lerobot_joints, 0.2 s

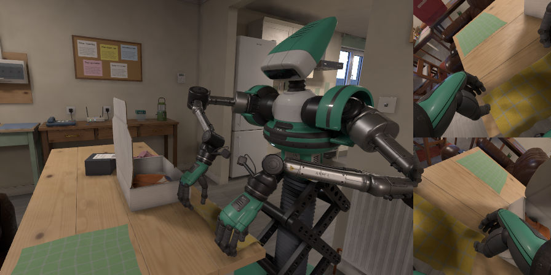R joints 106 25 -115 107 59 -61 94, 484 6 829, -15 8 -99, 99 3 -14, 31, tips 15 24 124, 21 70 126, 4 70 125, -13 71 122, -27 73 110. L joints 43 62 -44 118 50 -71 47, 481 221 828, -15 -8 -99, -99 4 15, 31, tips 15 -24 124, 21 -70 125, 4 -70 125, -13 -70 122, -28 -72 109. Torso joints 220. Base. Camera 796 638 1205, -47 -86 -21, -88 47 3
{"right_j1.pos": 106.4, "right_j2.pos": 25.0, "right_j3.pos": -114.7, "right_j4.pos": 106.9, "right_j5.pos": 59.1, "right_j6.pos": -61.3, "right_j7.pos": 94.4, "right_grip.pos": 32, "right_thumb_x.pos": 15.3, "right_thumb_y.pos": 24.1, "right_thumb_z.pos": 124.2, "right_index_x.pos": 21.1, "right_index_y.pos": 70.3, "right_index_z.pos": 125.6, "right_middle_x.pos": 4.2, "right_middle_y.pos": 69.6, "right_middle_z.pos": 125.4, "right_ring_x.pos": -12.6, "right_ring_y.pos": 70.5, "right_ring_z.pos": 122.0, "right_little_x.pos": -27.1, "right_little_y.pos": 72.7, "right_little_z.pos": 109.5, "left_j1.pos": 42.5, "left_j2.pos": 62.0, "left_j3.pos": -44.3, "left_j4.pos": 118.4, "left_j5.pos": 49.6, "left_j6.pos": -71.3, "left_j7.pos": 46.9, "left_grip.pos": 33, "left_thumb_x.pos": 14.9, "left_thumb_y.pos": -23.7, "left_thumb_z.pos": 124.1, "left_index_x.pos": 20.8, "left_index_y.pos": -70.3, "left_index_z.pos": 125.2, "left_middle_x.pos": 4.1, "left_middle_y.pos": -69.7, "left_middle_z.pos": 125.4, "left_ring_x.pos": -13.0, "left_ring_y.pos": -70.2, "left_ring_z.pos": 121.6, "left_little_x.pos": -27.9, "left_little_y.pos": -72.5, "left_little_z.pos": 109.4, "t1.pos": 220.1, "forward.pos": 0.0, "left.pos": 0.0, "turn_left.pos": 0.0}

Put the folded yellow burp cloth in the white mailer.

{"right_j1.pos": 106.6, "right_j2.pos": 25.0, "right_j3.pos": -114.5, "right_j4.pos": 106.6, "right_j5.pos": 59.6, "right_j6.pos": -61.3, "right_j7.pos": 93.8, "right_grip.pos": 33, "right_thumb_x.pos": 15.2, "right_thumb_y.pos": 24.0, "right_thumb_z.pos": 124.1, "right_index_x.pos": 21.1, "right_index_y.pos": 70.2, "right_index_z.pos": 125.7, "right_middle_x.pos": 4.1, "right_middle_y.pos": 69.5, "right_middle_z.pos": 125.4, "right_ring_x.pos": -12.6, "right_ring_y.pos": 70.6, "right_ring_z.pos": 122.0, "right_little_x.pos": -27.2, "right_little_y.pos": 72.9, "right_little_z.pos": 109.5, "left_j1.pos": 43.2, "left_j2.pos": 61.6, "left_j3.pos": -44.2, "left_j4.pos": 117.9, "left_j5.pos": 49.9, "left_j6.pos": -71.8, "left_j7.pos": 46.4, "left_grip.pos": 33, "left_thumb_x.pos": 14.9, "left_thumb_y.pos": -23.8, "left_thumb_z.pos": 124.1, "left_index_x.pos": 20.7, "left_index_y.pos": -70.1, "left_index_z.pos": 125.1, "left_middle_x.pos": 4.1, "left_middle_y.pos": -69.6, "left_middle_z.pos": 125.4, "left_ring_x.pos": -13.0, "left_ring_y.pos": -70.3, "left_ring_z.pos": 121.5, "left_little_x.pos": -27.8, "left_little_y.pos": -72.5, "left_little_z.pos": 109.4, "t1.pos": 220.1, "forward.pos": 0.1, "left.pos": 0.2, "turn_left.pos": 0.0}
